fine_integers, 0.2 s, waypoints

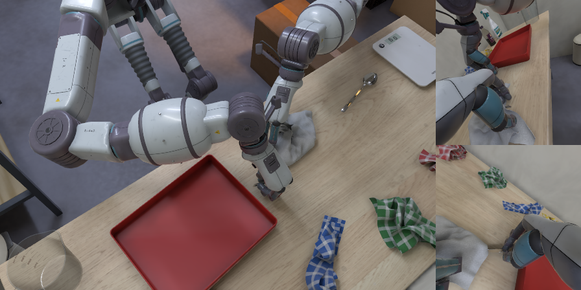R 805 -128 883, -18 0 -98, 98 5 -18, 0, tips 22 47 153, 32 65 155, 6 59 149. L 676 -4 871, 0 0 -100, -63 78 0, 41, tips 21 -27 153, 30 -88 155, 6 -88 154. Base. Camera 1069 -467 1790, -41 29 -87, 58 82 0
80527,-12788,88296,-20794,-21785,1890,0,2168,4678,15307,3159,6468,15455,604,5877,14943,67589,-430,87072,10422,-29614,61,4060,2130,-2726,15339,2970,-8820,15451,562,-8831,15427,0,0,0

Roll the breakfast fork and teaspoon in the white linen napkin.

80510,-12798,88327,-20779,-21777,1877,0,2031,7634,14019,2944,4969,14787,797,4473,13939,67586,-430,87072,10423,-29615,65,4016,2142,-2785,15316,2965,-8755,15467,573,-8878,15452,0,-2,3
